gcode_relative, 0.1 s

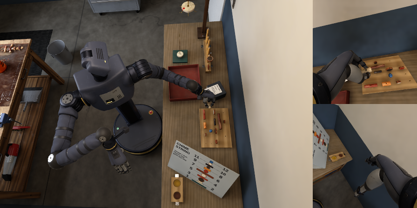R 497 -74 1263, 0 0 -100, 100 0 0, 96, tips 15 -12 123, 21 106 124, 4 106 125, -13 107 122, -28 104 102. L 358 556 994, 41 -11 -90, -25 -97 0, 5, tips 16 -32 124, 16 -58 126, 7 -45 63, -10 -43 56, -22 -42 51. Camera 783 125 2424, -39 7 -92, 43 90 -12

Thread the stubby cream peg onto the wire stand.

T2 G91 G1 X-20.8 Y6.4 Z8.0 A0.1 B-0.1 C0.8 S0.2
